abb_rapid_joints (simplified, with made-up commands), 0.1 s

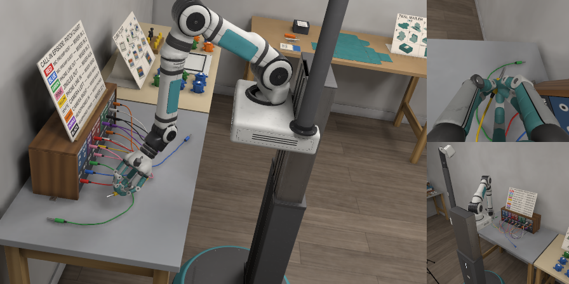R joints -24 53 125 -25 -44 109, 507 277 123, 47 53 -71, 56 -80 -22, 6, tips 0 -10 144, 9 -3 143, 4 7 142, -5 15 145, -12 -9 145. Torso joints 908. Camera 221 1493 1169, 0 -84 -55, -99 -8 13
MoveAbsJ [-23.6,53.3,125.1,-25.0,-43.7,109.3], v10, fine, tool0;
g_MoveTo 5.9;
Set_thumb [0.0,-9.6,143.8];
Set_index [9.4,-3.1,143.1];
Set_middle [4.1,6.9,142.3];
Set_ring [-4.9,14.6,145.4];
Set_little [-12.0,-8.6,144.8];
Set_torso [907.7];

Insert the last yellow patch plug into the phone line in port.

MoveAbsJ [-25.4,51.5,126.4,-14.4,-43.7,108.8], v500, fine, tool0;
g_MoveTo 0.0;
Set_thumb [0.0,-1.1,139.2];
Set_index [-3.6,0.9,135.6];
Set_middle [-1.9,-2.6,135.8];
Set_ring [1.6,-2.9,134.9];
Set_little [2.0,1.4,135.2];
